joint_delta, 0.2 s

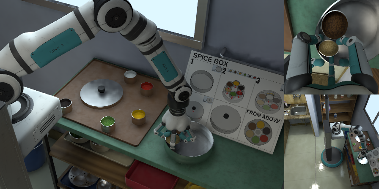R joints 46 58 94 0 28 88, 442 -392 50, 0 0 -100, -69 -72 0, 56, tips 0 -48 147, 32 -11 147, 16 22 108, -19 26 147, -26 -8 108. Torso joints 861. Base. Camera -487 -674 1101, 69 31 -65, 41 -91 0

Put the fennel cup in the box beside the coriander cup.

R494459532500508496502t500500500i500500500m500500500r499501501l500500500 B500500500
